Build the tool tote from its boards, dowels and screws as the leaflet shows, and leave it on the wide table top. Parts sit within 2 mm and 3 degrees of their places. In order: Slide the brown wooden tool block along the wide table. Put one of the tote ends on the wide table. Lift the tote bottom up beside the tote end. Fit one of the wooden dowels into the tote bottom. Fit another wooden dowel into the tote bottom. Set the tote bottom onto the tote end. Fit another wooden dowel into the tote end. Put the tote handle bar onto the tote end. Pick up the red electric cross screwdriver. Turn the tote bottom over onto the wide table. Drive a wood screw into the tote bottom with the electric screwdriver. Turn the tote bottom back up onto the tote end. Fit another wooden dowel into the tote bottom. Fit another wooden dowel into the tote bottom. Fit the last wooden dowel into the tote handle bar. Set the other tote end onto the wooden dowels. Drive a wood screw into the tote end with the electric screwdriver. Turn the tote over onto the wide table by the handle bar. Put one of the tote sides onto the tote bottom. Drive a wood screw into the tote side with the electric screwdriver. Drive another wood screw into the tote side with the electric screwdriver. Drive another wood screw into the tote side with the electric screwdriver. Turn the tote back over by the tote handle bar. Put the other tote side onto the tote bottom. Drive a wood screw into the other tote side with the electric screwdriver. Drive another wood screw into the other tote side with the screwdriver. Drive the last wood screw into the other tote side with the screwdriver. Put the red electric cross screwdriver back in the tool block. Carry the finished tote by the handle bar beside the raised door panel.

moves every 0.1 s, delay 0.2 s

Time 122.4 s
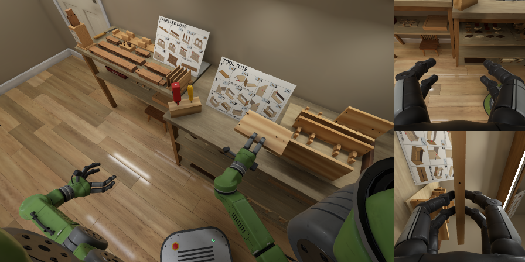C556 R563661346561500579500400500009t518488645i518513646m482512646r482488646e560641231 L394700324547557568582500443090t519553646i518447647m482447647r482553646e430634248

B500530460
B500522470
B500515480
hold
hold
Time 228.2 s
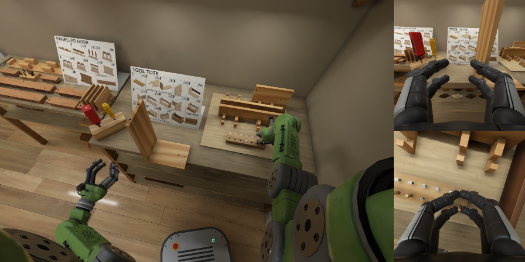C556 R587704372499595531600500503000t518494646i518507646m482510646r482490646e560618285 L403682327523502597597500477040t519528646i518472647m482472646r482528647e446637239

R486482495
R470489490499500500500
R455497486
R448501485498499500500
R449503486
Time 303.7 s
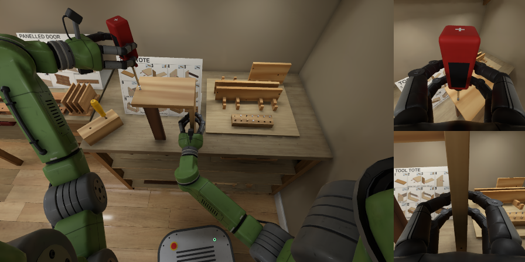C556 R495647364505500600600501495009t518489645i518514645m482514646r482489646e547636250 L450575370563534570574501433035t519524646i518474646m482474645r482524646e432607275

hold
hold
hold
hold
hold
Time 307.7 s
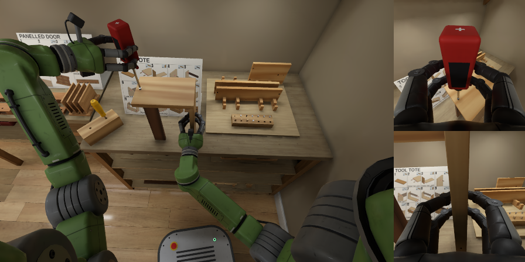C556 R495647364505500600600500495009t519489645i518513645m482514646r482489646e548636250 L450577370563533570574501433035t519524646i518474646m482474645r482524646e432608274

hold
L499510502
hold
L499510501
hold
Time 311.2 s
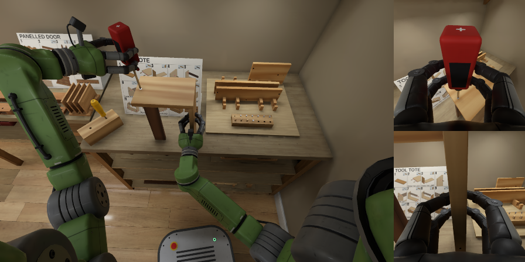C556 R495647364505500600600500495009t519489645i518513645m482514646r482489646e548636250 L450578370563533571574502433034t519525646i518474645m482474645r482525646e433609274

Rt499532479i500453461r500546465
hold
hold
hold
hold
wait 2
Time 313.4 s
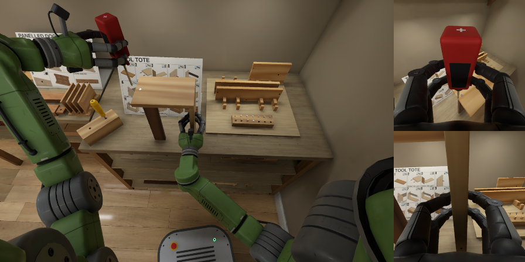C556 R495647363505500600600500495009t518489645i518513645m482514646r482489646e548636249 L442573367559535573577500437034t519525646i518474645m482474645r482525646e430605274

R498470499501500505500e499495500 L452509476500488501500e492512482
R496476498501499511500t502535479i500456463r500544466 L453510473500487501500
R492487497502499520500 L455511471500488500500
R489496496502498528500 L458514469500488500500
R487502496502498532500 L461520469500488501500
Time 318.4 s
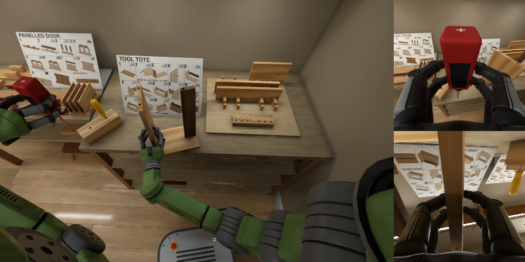C556 R451663357484499599401501484009t519488646i518513644m482512645r482488646e527643261 L392596338521534592598500478034t519525646i518474645m482474645r482525646e432620248

hold
R501498499501500499500
hold
R501497499500500499500
hold
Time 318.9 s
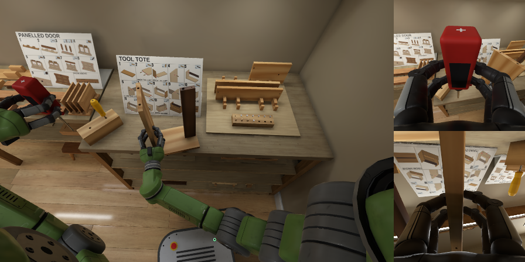C556 R451662357484499599401503484009t519488646i518513645m482512645r482487646e527643261 L392596338521534592598500478034t519525646i518474645m482474645r482525646e432620248

R501498499501500499500
hold
hold
hold
R502499499500500501500t499528484i500461474m500461475r500542471
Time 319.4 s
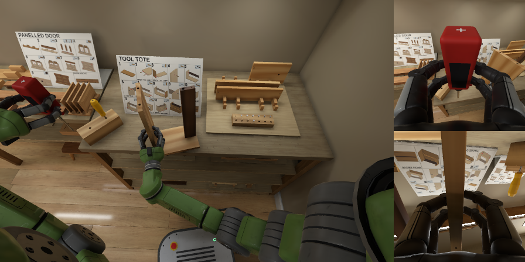C556 R451662357484499599401504484009t519488646i518513645m482512645r482487646e527643260 L392596338521534592598500478034t519525646i518474645m482474645r482525646e432620248

R502501499499500503500t500511495i500483493m500483493r500519492
R502503499499500503500t500499500i500500501m500499500r500500501
R502504499499501502500i500501500m500501500r500499500
Rt500499500i500502500r500499500
R502503500499500500500t500499499i500502499m500501499r500498499
Rt500496499i500504499m500503499r500494499
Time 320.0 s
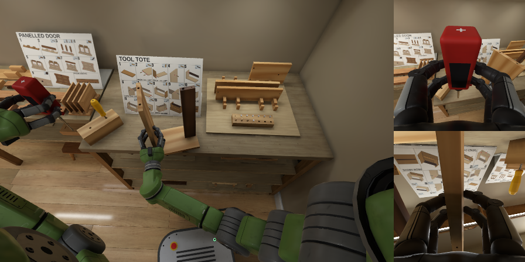C556 R451663357484499599401500484013t519485647i518515646m482515646r482486648e527643261 L392596338521534592598500478034t519525646i518474645m482474645r482525646e432620248

Rt500491500i500510501m500508500r500491500 Lt500462480i499551469m499550470r499451469
Rt500493501m500509501r500492500 Li499551469m499550470r499451469
Ri500505502m500506501r500496500 Li499551469m499550470r499450469
Ri500500501 Li499551469m499550470r499450469
Rt500499500 Li499551469m499550470r499450470
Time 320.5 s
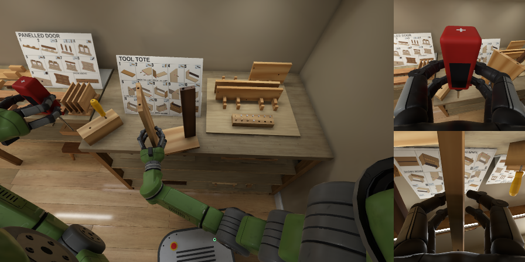C556 R451664357484500599401500484029t519478646i518523646m482521646r482478647e527643261 L392596338521534592598500478034t519525646i518474645m482474645r482525646e432620248

R501499498i500499500 Li499551469m499550470r499450470
R502499491 Li499551469m499550470r499450470
R504499482 Li499551469m499550470r499450469
R506499470 Li499551469m499550470r499450469
R508499460 Li499551469m499550470r499450469
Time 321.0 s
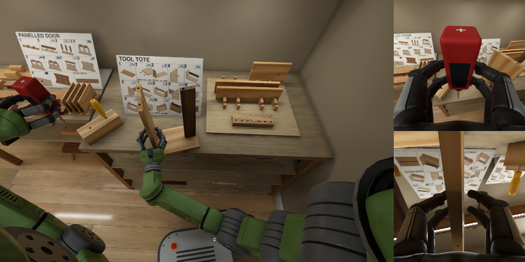C556 R451664355484500599401500484031t519476647i518523647m482524647r482477647e528644260 L392596338521534592598500478034t519525646i518474645m482474645r482525646e432620248

R512500458500501501500 Li499551469m499550470r499450469
R517501462500502503500 Li499551469m499550470r499450469
R527503473497505507500 Li499551469m499550470r499450469
R537505485495508512500 Li499551469m499550470r499450469
R542505492494510514500 Li499551468m499550470r499450469
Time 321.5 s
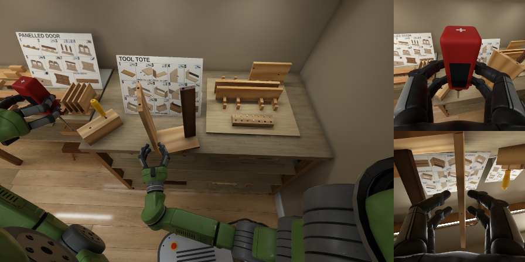C556 R457664336486501599401497486031t519476647i518523647m482524647r482477647e537646254 L392596338521534592598500478034t519525646i518474645m482474645r482525646e432620248

R543506494494511515500 Li499551468m499550470r499450469
R540506495494511515500 Li499551469m499550470r499450469
R538507497495512515500 Li499551469m499550470r499450469
R535507499495512515500 Li499551469m499550470r499450470
R531507500495512515500 Li499551468m499550470r499450469
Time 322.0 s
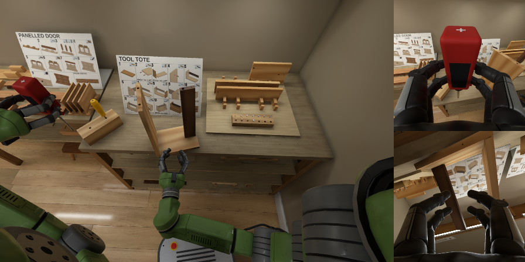C556 R478668332502511599404471505031t519476647i518523647m482524647r482477647e549646250 L392596338521534592598500478034t519525646i518474645m482474645r482525646e432620248

R529507500495512515500 Li499551468m499550470r499450469
R527506500496512515500 Li499551468m499550470r499450469
R525506501497512514500 Li499551469m499550470r499450470
R523506502497512514500 Li499551469m499550470r499450470
R522506503497513514500 Li499551468m499550470r499450469
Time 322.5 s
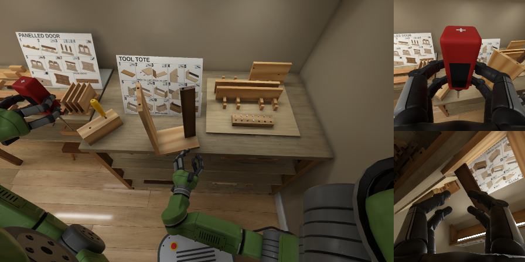C556 R494672332518522596419448527031t519476647i518523647m482524647r482477647e555645248 L392596338521534592598500478034t519525646i518474645m482474645r482525646e432620248

R521506504497513514500 Li499551468m499550470r499450469
R519507505497513514500 Li499551468m499550470r499450469
R518507506498513514500 Li499551469m499550470r499450470
R516506509499513514500 Li499551469m499550470r499450470
R515505512499513514500 Li499551468m499550470r499450469
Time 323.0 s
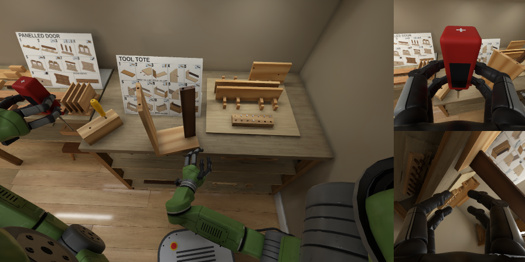C556 R505676334532533589443432546031t519476647i518523647m482524647r482477647e555645247 L392596338521534592598500478034t519525646i518474645m482474645r482525646e432620248

R513505515499513514500 Li499551468m499550470r499450469
R512506517499513513500 Li499551468m499550469r499450469
R511506519499513513500 Li499551468m499550469r499450469
R510505519499513513500 Li499551469m499550470r498450470
R507503512500509509500 Li499551468m499550470r498450469
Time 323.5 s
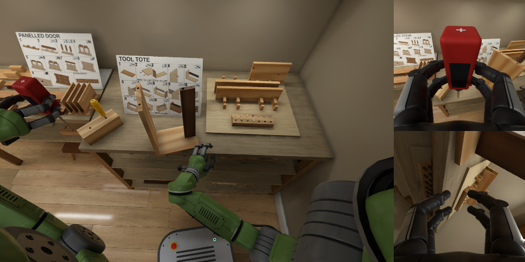C556 R513680342543544579475422557031t519476647i518523647m482524647r482477647e550646249 L392596338521534592598500478034t519525646i518474645m482474645r482525646e432620248

R503500504 Li499551468m499550470r498450469
Li499551468m498550469r498450469
Li499551468m498550469r498450469
Li498551468m498550469r498450469
R501496499e500497500 L501495499i498551468m498550469r498450469e500496500
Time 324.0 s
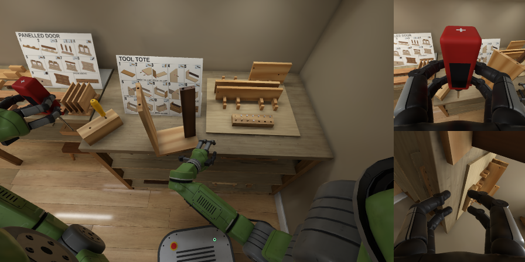C556 R515681346546549574489420559031t519476647i518523647m482524647r482477647e546646251 L392596338521534592598500478034t519525646i518474645m482474645r482525646e432620248

R501489499e500490500 L501488499i498551468m498550469r498450469e500489500
R501482499e500483500 L502480499i498551468m498550469r498450469e500482500
R501476499e500479500 L502474498i498551468m498550469r498450469e498478501
R501474499e500478500 L502472498i498551468m498550469r498450469e498477501
R501475499e500478500 L501473498i498551468m498550469r498450469e499477501
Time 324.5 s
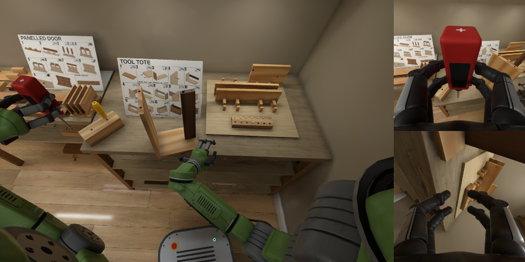C556 R515681346546549574489420559031t519476647i518523647m482524647r482477647e546647251 L392595338521534592598500478034t519525646i518474645m482474645r482525646e432621248

R502478499e500479500 L501477499i498551468m498550469r498450469e500479500
R501479499e500479500 L501478499i498551468m498550469r498450469e500479500
R501479499e500479500 L502479499i498551468m498550469r498450469e500480500
R501479499e500479500 L502478499i498551468m498550469r498450469e500479500
R502480499e500480500 L502478499i498551468m498550469r498450469e500480500
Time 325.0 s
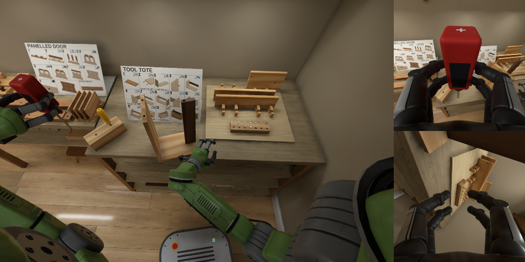C556 R515680346546549574489420559031t519476647i518523647m482524647r482477647e546647251 L392594338521534592598500478034t519525646i518474645m482474645r482525646e431620248

R501483499e500480500 L501482498i498551468m498550469r498450469e501481499
R501490499e500485500 L501489498i498551468m498550469r498450469e502487499
Li498551468m498550469r498450469
Li498551468m498550469r498450469
Li498551468m498550469r498450469
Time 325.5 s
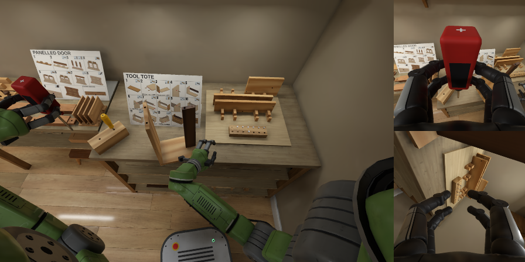C556 R515681346546549574489420559031t519476647i518523647m482524647r482477647e546646251 L392596338521534592598500478034t519525646i518474645m482474645r482525646e432620248

Li498551468m498550469r498450469
Li498551468m498550469r498450469
Li498551468m498550469r498450469 B501505500
Li498551468m498550469r498450469 B505516500
Li498551468m498550469r498450469 B509529499
Li498551468m498550469r498450469 B511535499
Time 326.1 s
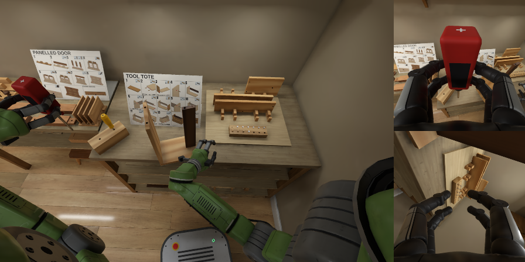C556 R514681346546549574489420559031t519476647i518523647m482524647r482477647e545646251 L392595338521534592598500478034t519525646i518474645m482474645r482525646e431620248

Li498551468m498550469r498450469 B510532499
Li498551468m498550469r498450469 B507521500
Li498551468m498550469r498450469
Li498551468m498550469r498451469
Li498551468m498550469r498451469
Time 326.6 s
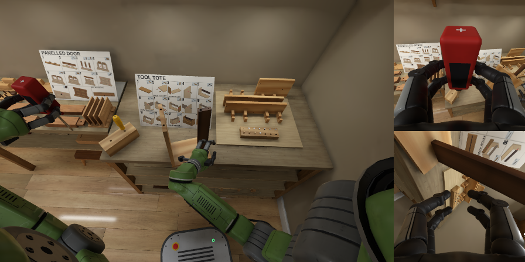C556 R516681346546548574488420559031t519476647i518523647m482524647r482477647e550646251 L393597338521534592598499478034t519525646i518474645m482474645r482525646e436620247

Li498551468m498550469r498450469
Li498551468m498550469r498450469
Li498551468m498550469r498450469
Li498551468m498550469r498450469
Li498551468m498550469r498451469
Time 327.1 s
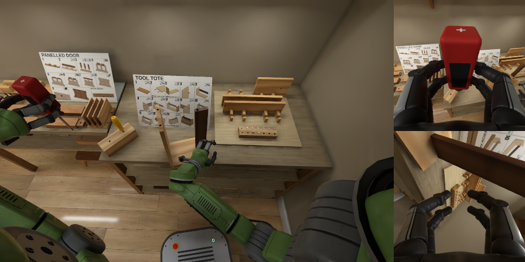C556 R513681347546549574489420559031t519476647i518523647m482524647r482477647e543646252 L391595338520534592598501478034t519525646i518474645m482474645r482525646e429620249

Li498551468m498550469r498451469
Li498551468m498550469r498451469
R505500498500501501500t500503500i500497500m500497500r500503500 L505497498i498551468m498550469r498450469
R510502498499505506500t500505500i500495500m500495500r500505500 Li498551468m498550469r498450469
R516505498498509512500t500505500i500495500m500495500r500505500 Li498551468m498550469r498450469
